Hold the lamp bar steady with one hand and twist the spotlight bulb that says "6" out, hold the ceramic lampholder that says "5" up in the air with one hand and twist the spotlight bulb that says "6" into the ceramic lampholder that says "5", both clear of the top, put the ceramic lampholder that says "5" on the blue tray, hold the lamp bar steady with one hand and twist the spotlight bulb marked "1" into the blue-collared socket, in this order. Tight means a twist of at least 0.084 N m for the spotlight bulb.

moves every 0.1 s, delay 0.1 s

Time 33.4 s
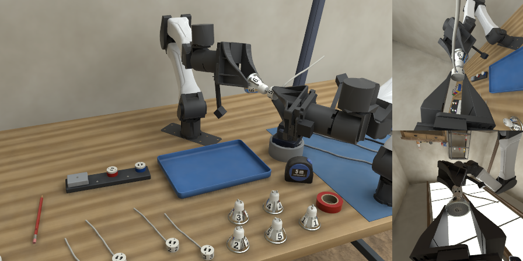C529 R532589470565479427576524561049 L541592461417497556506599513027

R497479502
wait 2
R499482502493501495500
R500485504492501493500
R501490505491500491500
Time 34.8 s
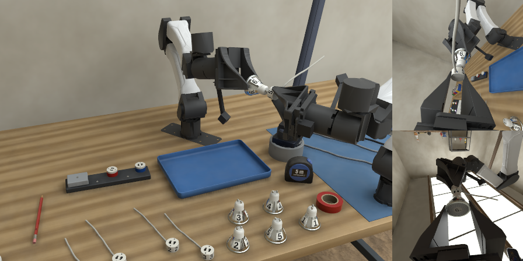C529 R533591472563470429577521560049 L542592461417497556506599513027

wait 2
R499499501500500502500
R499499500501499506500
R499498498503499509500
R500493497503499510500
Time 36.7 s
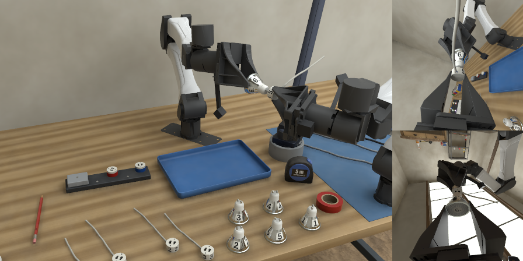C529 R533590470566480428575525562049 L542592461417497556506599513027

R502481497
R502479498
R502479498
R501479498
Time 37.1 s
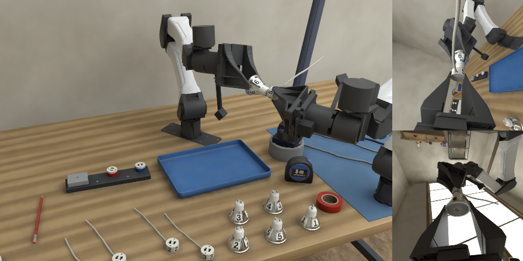C529 R534590470566480428575525562049 L542592461417497556506599513027

R501479498
R501480498
R502481498
hold
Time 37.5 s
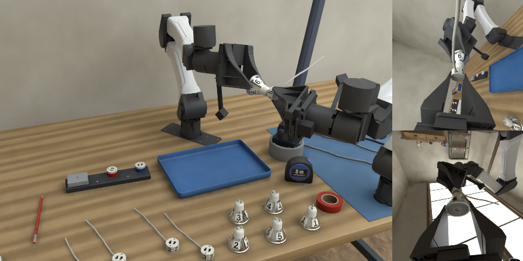C529 R534590469566480427575524561049 L542592460417497556505599513027

hold
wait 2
R501491499497498498500 L502500502
R501499498499497498500 L502501503
R501495499 L502501503500501500500
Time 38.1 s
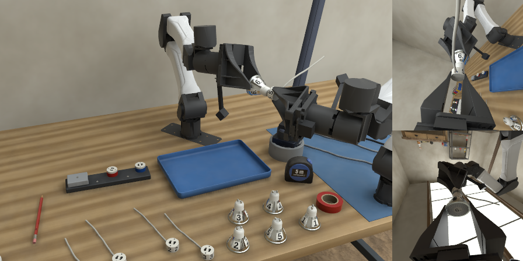C529 R534590468565480427576524561049 L542592460417497556505599513027

R503489500499498497500 L502502503
R504485501498498497500
R504483501497499497500 L501503503501500499500
R503481501496499497500
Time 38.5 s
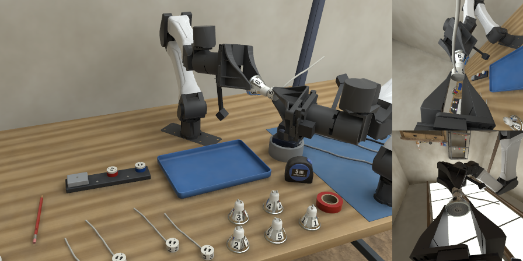C529 R534590468566480428575523562049 L542592460417497556505599513027

R503478501495499497500 L501504502
R504476502
R504475502494498496500 L501505502
R503477502
hold
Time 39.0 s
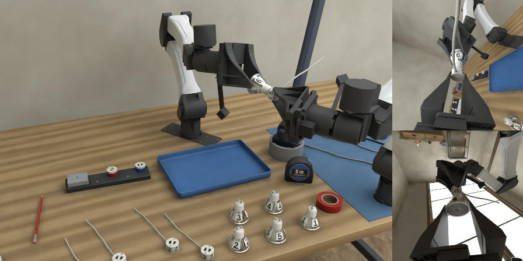C529 R535589468566479428575522563049 L542592460417497556505599513027

R502479502494499497500 L500504502501500499500
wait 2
R504490501495498499500 L501501502500500500500
R506500499496497501500 L501498503500500501500
R507504498497497502500 L501498503500501501500
R507507498498497502500 L502497504
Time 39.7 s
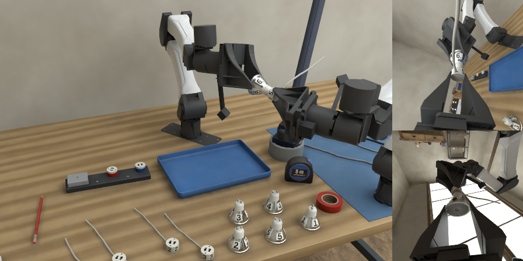C529 R535589468567479429574522563049 L542592460417497556506599513027

R506506499
hold
hold
R500497497503500495500
R497491495508502488500 L501497504499501502500
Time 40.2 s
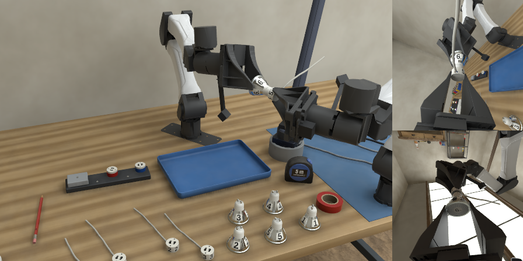C529 R536590467567479429574523563049 L542592460417497556506599514027

R498492496514503482500
R500493499519502476500
R501494499523502472500 L502497504
R500496499526502469500 L502497503
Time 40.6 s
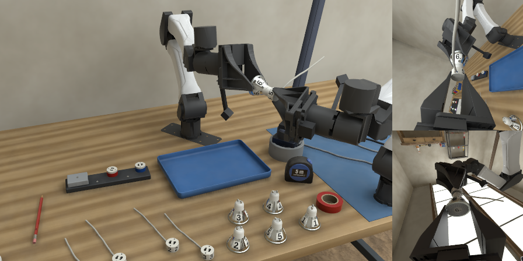C529 R535590467564479426576507564049 L542592460417497556505599514027

R500497498528503467500 L502497503499500502500
R500497498529503466500
R500498498530503465500 L502497502498500503500
R500498498530503465500
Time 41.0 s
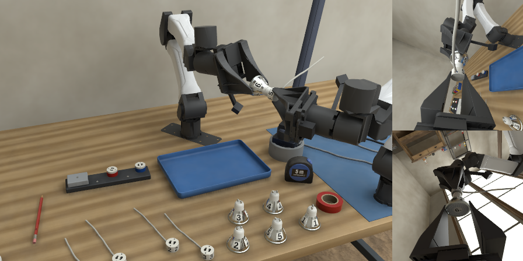C529 R535590467557480420575472560049 L542592460417497555505599514027

R499499498529503466500
R499499499528503467500
R499499499524503471500
R499498499521502476500
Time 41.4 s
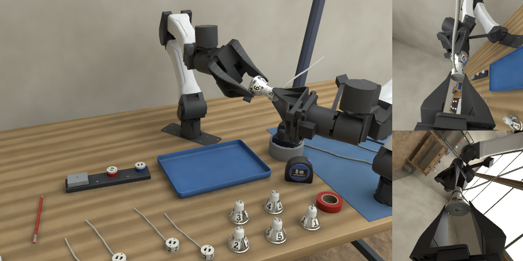C529 R535590467550484415563440549049 L541592460417497555505599513027

R500498499516502481500 L503497503497501504500
R500498499513502486500 L503496503
hold
hold
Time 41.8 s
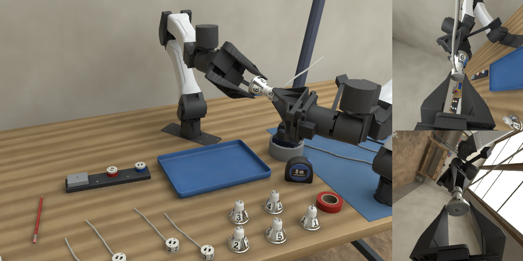C529 R535590467547488413553425539049 L541592460417497555505599513027

hold
hold
hold
R500502500505501497500 L504498503498502502525
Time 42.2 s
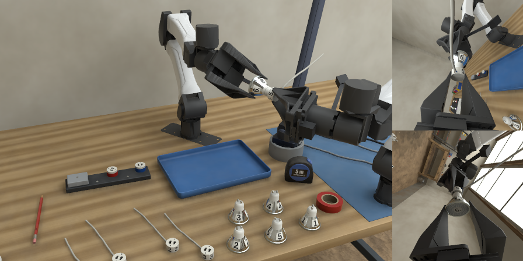C529 R535590467547488412552423538049 L541592460417497555505599514027

R500507501507500499500 L505499504500503501500
R498514505508499504500 L510501502500503500500
R495522511509497510500 L515504498501503499500
R488531518514498515500 L515511487501498496500
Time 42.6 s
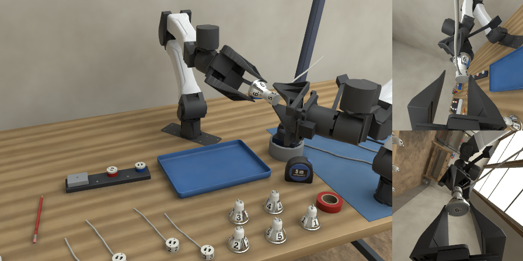C529 R535592467547493412552421534049 L542592460417497556506599513052

R481544525521498521500 L510518474501491493500
R472555527530501526500 L496523459499482488500
R466555528535502529500 L480533450498476482500
R460553529539504531500 L467545450494473474500
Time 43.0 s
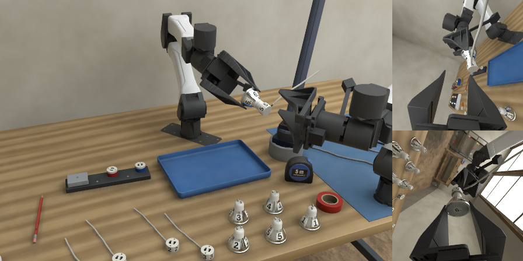C529 R529602471545515412565427520049 L544596452412501548509598515052

R455553529541506533500 L462555454489474466497
R453555530544506534500 L470570460484478458500
R452556531545506535500 L484583468480483451500
R455555531545504535500 L505590476477489446500
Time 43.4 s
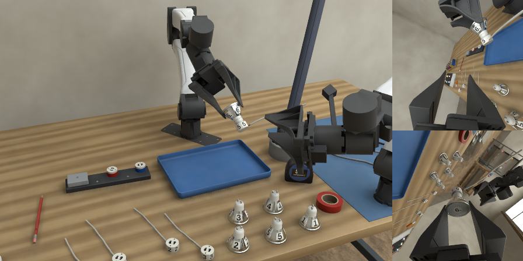C529 R519614476531555422583445494049 L533606440407526527530595511049

R459552530543503535500 L525589482475496443500
R463548525539501532500 L545581488475504441500
R468544519534501528500 L559569492475511441497
R475543513526500522500 L570555494477517443500
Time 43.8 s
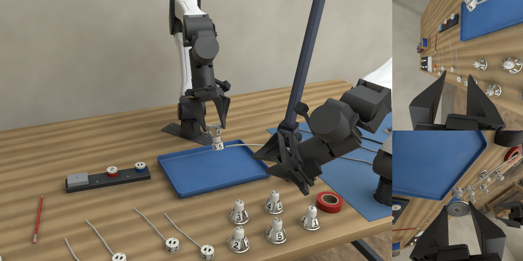C529 R509630482508587452594478475049 L534627435428568513569573497047

R481541508519500517500 L576542495479521445500
R488537505 L574529494482523450500
R491536505506499507500 L567519494485524456500
R494534505504499505500 L557517496489522463500
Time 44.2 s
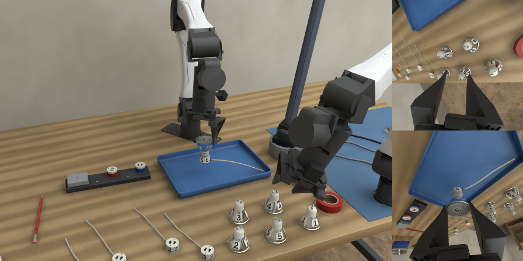C529 R504642485494596471596498472049 L550638433468594506591533474046

R496529502 L548519499493518470500
R497522499500499503500 L535520500496513478500
R498517499500498502500 L523518499
L514514499498506492500
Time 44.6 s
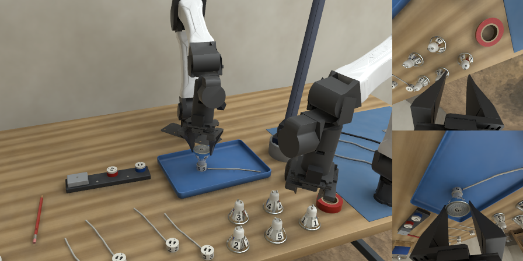C529 R503648487492596475596501472049 L561643433494600502591507459046

hold
R498514499500499502500
hold
hold
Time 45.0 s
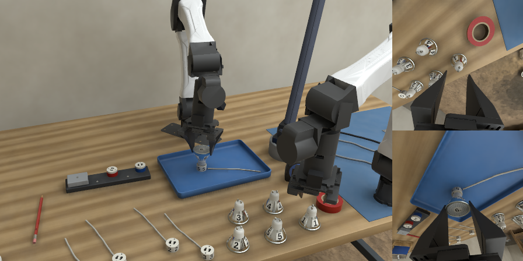C529 R503649487492596475596501472049 L563644432497600501590503457046

L501506497498501500500
L500508494497500502500
L502516494497499501500
L505524496498499500500
L506527498499500499500
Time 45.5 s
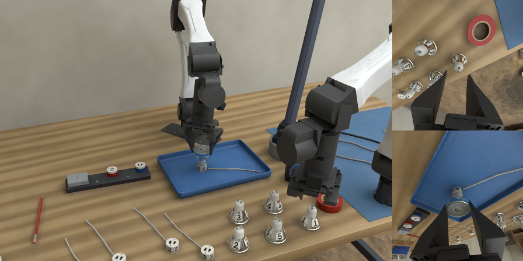C529 R503649487492596475596501472049 L564647432497600500590503457046

L507528499500500498500
L505524498
L504520498500500498500
L503516498
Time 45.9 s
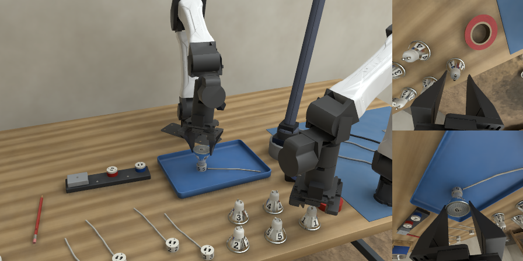C529 R503649487492596475596501472049 L566653433499600501590501457046

hold
hold
hold
hold
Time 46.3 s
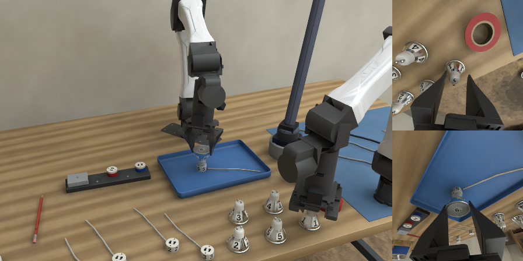C529 R503649487492596474596501472049 L566655433499600501591501458046

L504506499
L504506499500501498493
hold
L504506499500501498493
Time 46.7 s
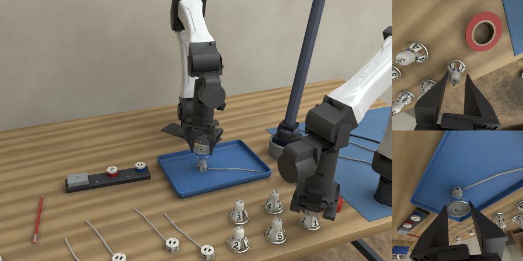C529 R503649487492596474596501472049 L566655432499600501591501458039

hold
L504506499500500498493
hold
L504506499500500498493
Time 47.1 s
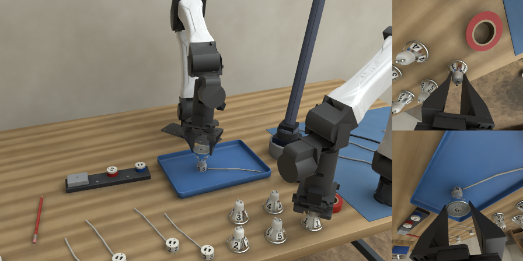C529 R503649487492596474596501472049 L565655432498600500591502458025

hold
hold
hold
L504505499500500498493
L504505499500500498504
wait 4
R498509503501499502523 L507505501501500497500
R498504505502500501500 L508503502501500496500
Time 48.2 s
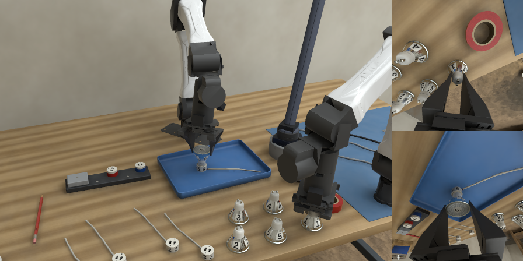C529 R503649487492596474596501472060 L565655432498600500591502458024

R499494507503500500500 L509494502
R502482506502499497500 L508482503502501498500
R508472503501498493500 L501470505503503502500
R516462496497495488500 L489458506505505510500
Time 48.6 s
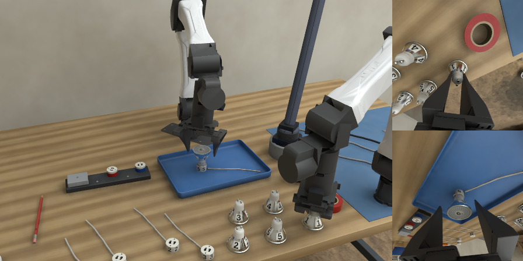C529 R503648488492597477596501472072 L567654433501600502590500457024

R525455490491493479500 L473448508505508524500
R532452487486491469500 L463445513506512535500
R535453486481491460500 L464449524509516543500
R537454485477491453500 L466453534511519548500
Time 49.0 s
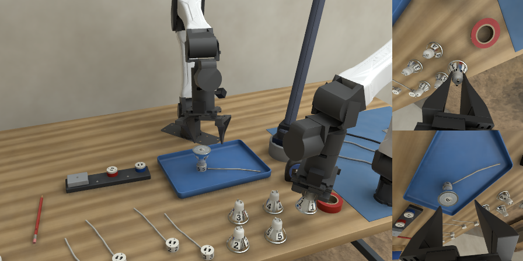C529 R509636485513594467595478476072 L560640435478597506585522451024

R537451481472491448500 L466455539512522553500
R536449478469491446500 L467456542512523556500
R532449479469492446500 L465452540512523558500
R529446479469493447500 L463446537511522560500
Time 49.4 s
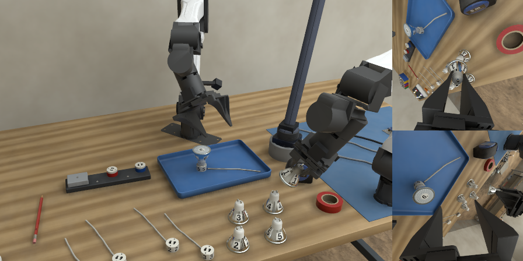C529 R515625480550569447575435487072 L553630446440577521557560444024

R526447483471493451500 L466443537510523559500
R523451489473492456500 L472444539509524557500
R523456496476490463500 L479447538508523552500
R521462501479490470500 L485452536507522548500
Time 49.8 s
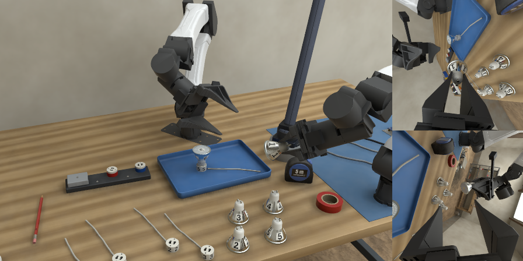C529 R521617475572531437542410504072 L545620455417539539512582444024

R518471501483492476500 L489459533506520541500
R515478500487494480500 L492467529505517535500
R515486497492497484500 L495475525505515528500
R516492494495498488500 L497484521505512521500
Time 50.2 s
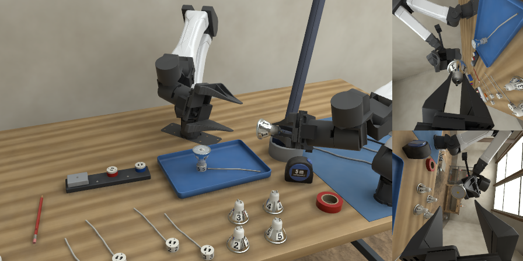C529 R525614475578509439522404515072 L542614463416510553479584450024

R516490491496498492500 L500491517505509515500
R514486489495499495500 L501493513503507510500
R509486490495500497500
L502493506
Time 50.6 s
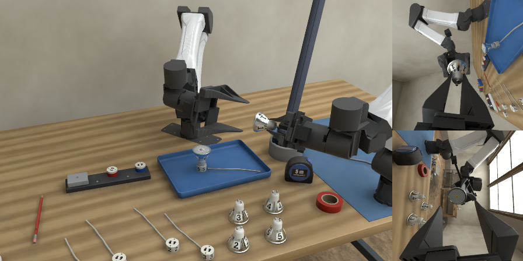C529 R530613474581503441516403517072 L542614467419500559468584455024

hold
hold
L502500504501502501500
hold
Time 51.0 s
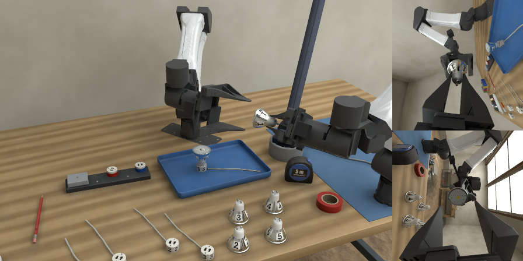C529 R530611473581501441515403518072 L542612467420498559465582455024

hold
hold
R502498496499502498500
R505500496499503497500
R510502495500503496500
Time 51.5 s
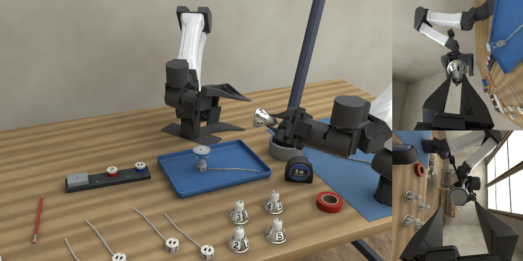C529 R530611473580501441515403519072 L542612467420498559465582455024

R515504495501502496500
R518501491500501497500
R518494487498500498500
R515493486496501499500
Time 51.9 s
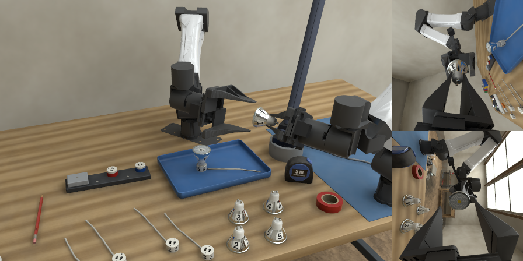C529 R535612472581499441512402518072 L542612467420498559465582455024

R512491487495501500500
R508489488
hold
hold
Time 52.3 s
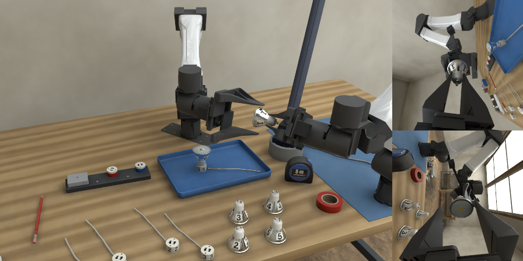C529 R538612470581499442512402518072 L542612467420498559465582455024

hold
hold
R501493495
R501493495496500501493
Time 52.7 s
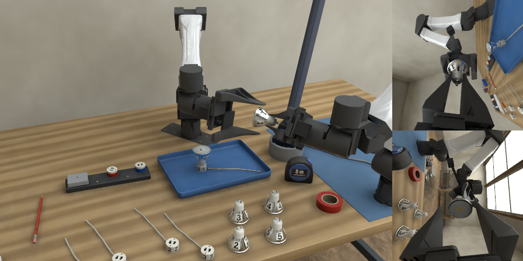C529 R539612470581499441512402519072 L542612467420498559465582455024

hold
R501493495496500501493
R501494496
R501495496497500500493
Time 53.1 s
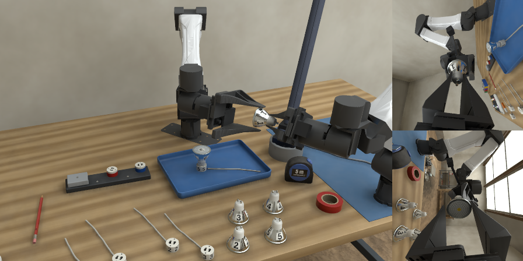C529 R539611469581498441512403520058 L542612467420498559465582455024

hold
R501497497498500500493
R501496497
hold
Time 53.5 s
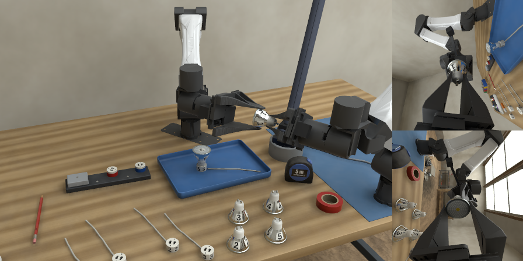C529 R539611469581498442512403520049 L542612467420498559465582455023

hold
R501496497498501500493
R501496497498501500504
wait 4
R501497498499500500500 L502501503500502500521
R501500499500500501500
R496510504506500501500 L503501503
R490521509512501502500 L505501504500503500500
R480529512517506504500 L510502502501504499500
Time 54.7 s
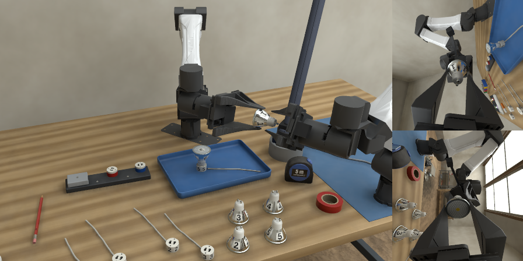C529 R538612469581499442512403519049 L542612467420498560465582456044

R471532515520511505500 L516504497501503498500
R462529513521518508500 L517506488500500498500
R454529509524524511500 L514508479499495498496
R452529510526527513500 L495511477499492496500
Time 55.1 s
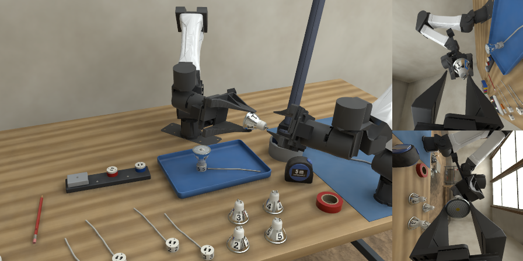C529 R530615471574509433518402506049 L544613465420498559465582455044

R449529512528528516500 L473515480500490493493
R443528514531528518500 L450523489502491488493
R438530518536528520500 L431528495503492483493
R433531523541528522500 L420533503504492481493
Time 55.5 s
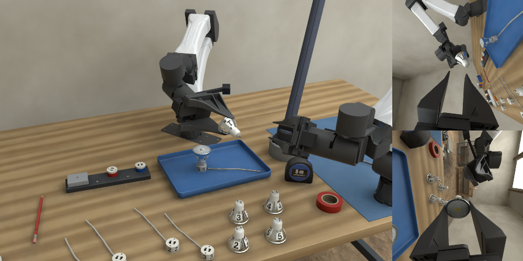C529 R515620472550532419529406481049 L538617460416503555474585455030

R431531529545526523500 L416538506505492478493
R430530534549522522500 L415543508505491476494
R430528538552519521500 L416545507505490475493
R431526540555514518500 L417545507504490475493
